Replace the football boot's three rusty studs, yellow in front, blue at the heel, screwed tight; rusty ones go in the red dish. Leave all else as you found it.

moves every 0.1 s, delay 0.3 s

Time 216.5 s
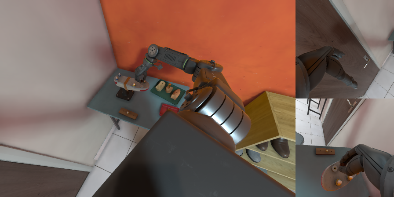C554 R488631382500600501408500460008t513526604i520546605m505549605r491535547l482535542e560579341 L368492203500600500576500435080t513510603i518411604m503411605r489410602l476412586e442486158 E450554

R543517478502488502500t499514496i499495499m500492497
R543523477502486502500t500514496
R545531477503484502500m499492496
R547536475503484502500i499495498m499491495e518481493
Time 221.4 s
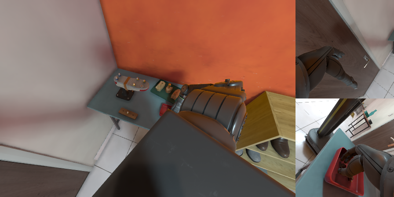C554 R549685352485599508452500413024t512520605i520556605m505557606r492534549l482534545e579587322 L368492203500600500576500435080t513510603i518411604m503411605r489410602l476412586e441486158 E450554

R501495500t500499500i499501500m500501500r500500502
R501486500
R499475500r500500502l500500501
R496466499i500501500l500500501
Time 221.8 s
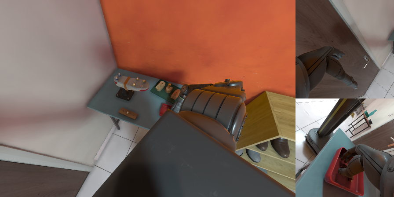C554 R549685352485599508452500413024t512521605i520557605m505558606r492534553l482533547e579587322 L368492203500600500576500435080t513510603i518411604m503411605r489410602l476412586e441486158 E450554

R488466499499503500500m500500499l500500501
R478475499498508500500l500500501e505476508
R464486500498514500500e499489507
R451493500497519499500l501500501
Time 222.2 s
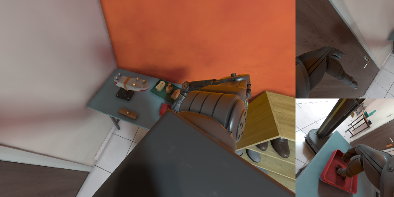C554 R548677352486599509451501413026t512520605i520559605m505559606r492534555l482533548e582581324 L368492203500600500576500435080t513510603i518411604m503411605r489410602l476412586e441486158 E450554

R441495500497522499500
R436496500496524499500
R433496500497525499500
R432496501497525499500
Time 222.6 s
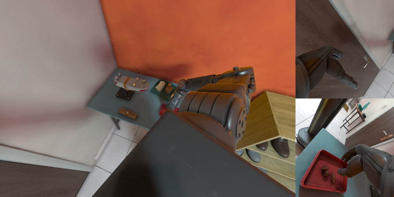C554 R537672352488599508439499421026t512520605i520559605m505559605r492534555l482533549e583575326 L368492203500600500576500435080t513510603i518411604m503411605r489410602l476412586e441486158 E450554

R432495501497525499500
R432495501496525499500
R432496501497525499500
R432496501497525499500
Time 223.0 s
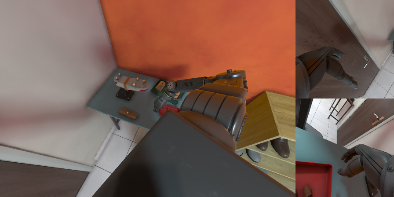C554 R516671352493599507419498441026t512520605i520559605m505559605r492534555l482533550e579580328 L368492203500600500576500435080t513510603i518411604m503411605r489410602l476412586e441486158 E450554

R431496500497525499500
R431495500497525499500
R432495501497525499500
R435495501497524499500
